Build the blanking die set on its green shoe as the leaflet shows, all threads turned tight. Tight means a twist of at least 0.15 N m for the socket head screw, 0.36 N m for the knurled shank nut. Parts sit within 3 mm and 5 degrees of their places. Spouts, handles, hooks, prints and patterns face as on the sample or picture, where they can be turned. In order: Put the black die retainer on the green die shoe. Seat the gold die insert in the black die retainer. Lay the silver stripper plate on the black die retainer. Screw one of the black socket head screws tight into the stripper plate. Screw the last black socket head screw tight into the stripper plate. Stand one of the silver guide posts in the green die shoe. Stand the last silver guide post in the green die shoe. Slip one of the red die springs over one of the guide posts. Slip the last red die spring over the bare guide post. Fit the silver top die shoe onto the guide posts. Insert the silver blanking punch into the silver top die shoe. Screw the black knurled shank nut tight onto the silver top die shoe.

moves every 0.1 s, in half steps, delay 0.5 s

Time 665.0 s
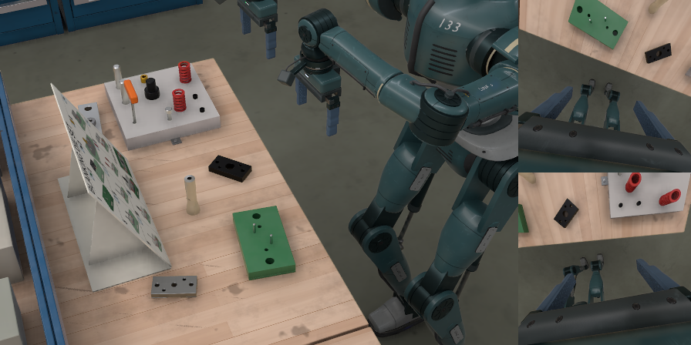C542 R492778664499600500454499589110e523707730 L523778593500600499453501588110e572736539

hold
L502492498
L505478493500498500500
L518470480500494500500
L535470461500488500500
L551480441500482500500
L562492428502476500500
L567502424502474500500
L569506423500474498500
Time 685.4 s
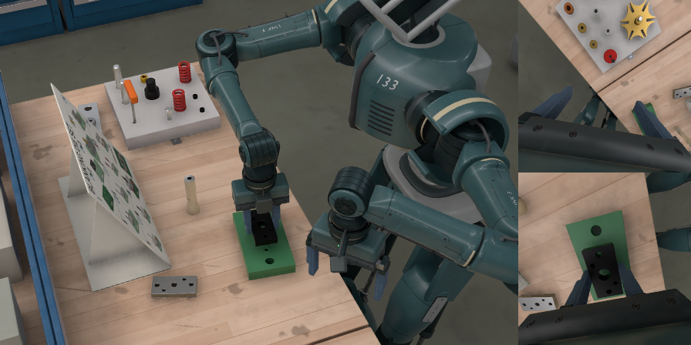C542 R491826561500600500598500519047e470762632 L530781483500600500412500548110e598749462

R500518502
R500520502
R500520502
R500520502
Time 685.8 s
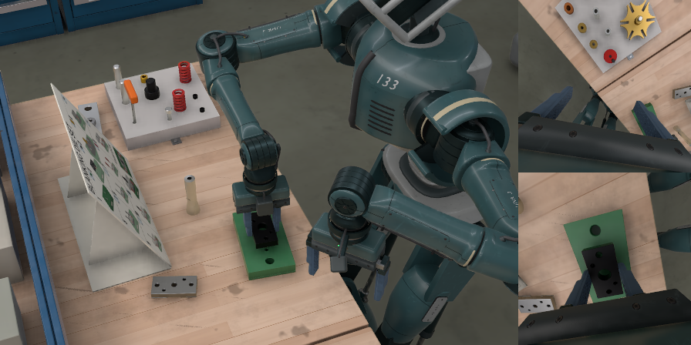C542 R491827561499600500598500519047e470763631 L530781483500600500412500548110e598749462

R500518500
R500520502
R500520502
R500520502
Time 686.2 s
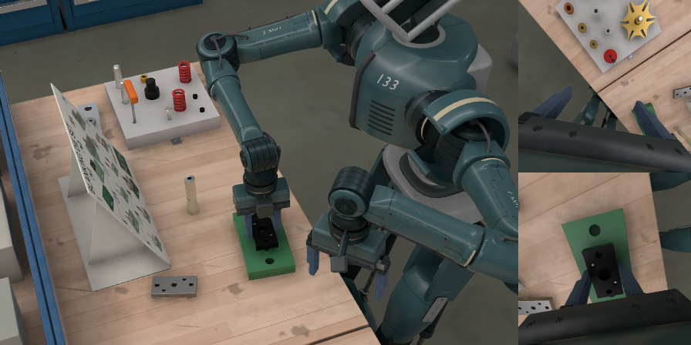C542 R491829561500600500598500519047e470764631 L530781483500600500412500548110e598749462

R500520502
R500524502
R500528502
R500532502
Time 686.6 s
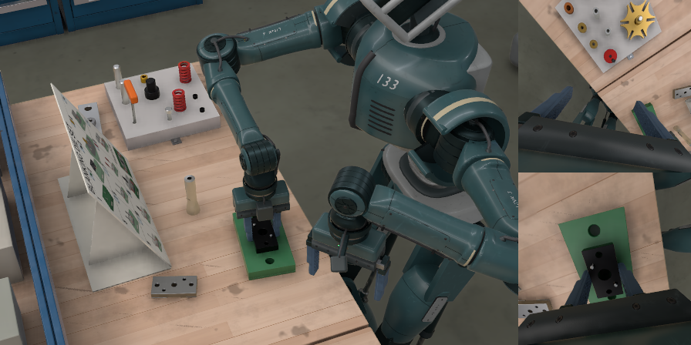C542 R491832561500600499598500519047e471766632 L530781483500600500412500548110e598749462

R500536502
R500542502
R500546502
R498500500
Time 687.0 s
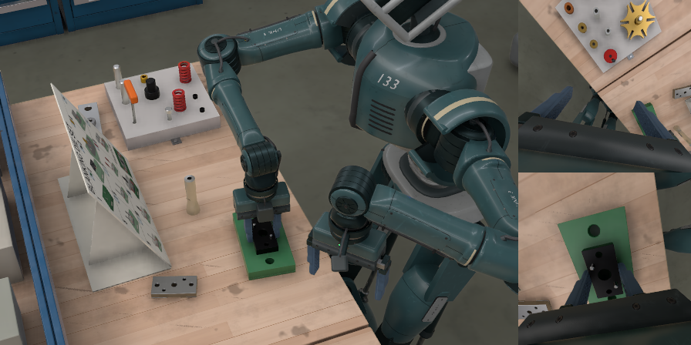C542 R491832561499600500598501519047e471766631 L530780483500600500412500548110e598749462

hold
hold
hold
hold
hold
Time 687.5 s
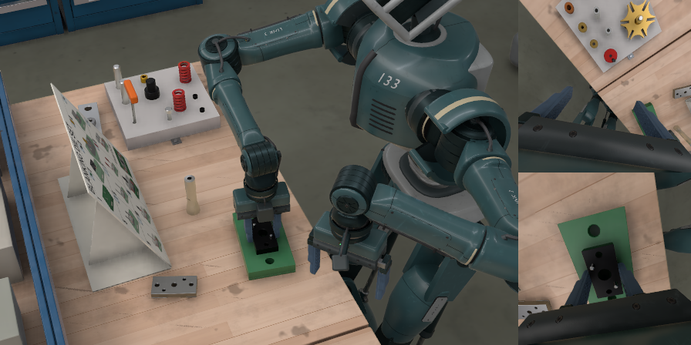C542 R491832561499600500598501519047e471766631 L530780483500600500412500548110e598749462

R500498500500500500500 L500502500
hold
hold
hold
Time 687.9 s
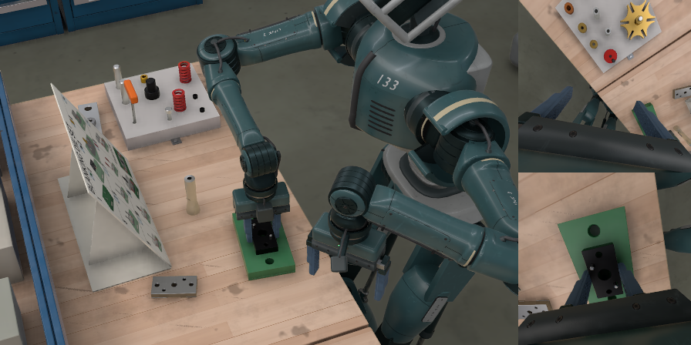C542 R491832560499600500598501519047e471766631 L530780483500600500412500548110e598749462

R500500500500500500513
hold
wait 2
R500496500
R500484502
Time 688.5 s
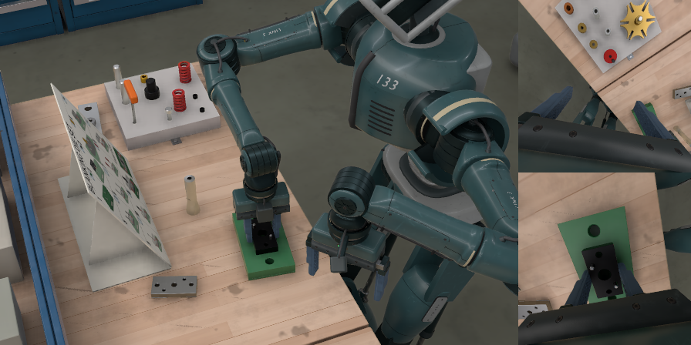C542 R491832560499600500598501519048e471766631 L530781483500600500412500548110e598749462

R499466506
R490448519
R479436538502500500472
R467438559
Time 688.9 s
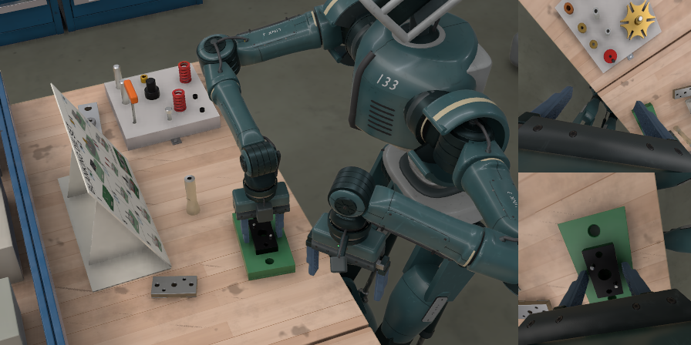C542 R491832560499600500598501519060e471766631 L530781483500600500412500548110e598749462

R457448576
R452456585
R452460587
R452462587500502500500
